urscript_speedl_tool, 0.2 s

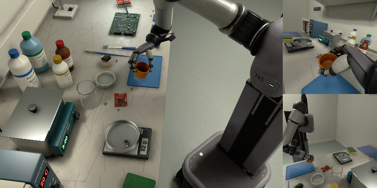R -1 732 739, -1 72 -69, -93 -27 -27, 52, tips 13 6 105, 17 70 105, 4 72 105, -10 71 102. Camera 1671, 0 77 64, 100 0 0

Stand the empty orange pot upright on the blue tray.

speedl(in_tool([-0.096, -0.059, -0.026, 0.14, 0.31, 0.55]), a=5)
rq_move(135)
set_thumb([0.000, 0.000, 0.000])
set_index([0.000, 0.000, 0.000])
set_middle([0.000, 0.000, 0.000])
set_ring([0.000, 0.000, 0.000])
